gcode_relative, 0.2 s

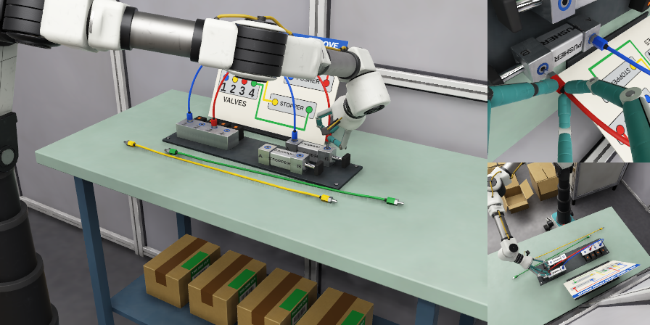R 652 -519 107, 59 53 -61, 45 41 79, 11, tips 0 -21 198, 7 -3 199, -8 -2 199. Base. Camera -763 -1052 759, 78 44 -44, 48 -88 -3

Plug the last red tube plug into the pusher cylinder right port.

G91 G1 X-0.3 Y0.3 Z-3.3 A-0.2 B0.2 C0.0 S13.4
